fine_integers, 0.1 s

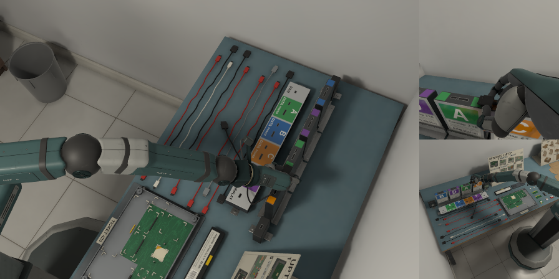R 390 -768 144, 61 -23 -76, -34 -94 1, 8, tips 18 30 106, 18 63 109, 7 44 65. Base. Camera -157 -789 1431, 41 18 -89, 27 -96 -7
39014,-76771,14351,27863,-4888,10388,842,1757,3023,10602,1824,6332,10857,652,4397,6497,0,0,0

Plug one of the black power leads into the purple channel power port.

39103,-76723,13969,27910,-4914,10377,0,1906,4122,10153,2065,4980,10203,650,4404,6620,1,0,1
